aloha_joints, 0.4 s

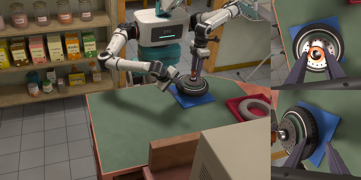R joints 83 37 -74 83 -61 81 28, 481 -58 80, -19 62 -76, 23 -72 -65, 51. L joints 126 17 -109 88 -55 86 153, 444 54 150, -1 1 -100, 100 -2 -1, 43. Torso joints 283. Base. Camera 1494 -623 965, -75 24 -62, 29 96 1
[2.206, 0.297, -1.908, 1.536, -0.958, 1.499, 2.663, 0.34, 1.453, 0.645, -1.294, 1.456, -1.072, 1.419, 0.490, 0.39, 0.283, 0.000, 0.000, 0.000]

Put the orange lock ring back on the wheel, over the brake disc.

[2.194, 0.260, -1.905, 1.494, -0.959, 1.492, 2.674, 0.26, 1.447, 0.645, -1.298, 1.457, -1.078, 1.414, 0.487, 0.39, 0.283, 0.000, 0.000, 0.000]
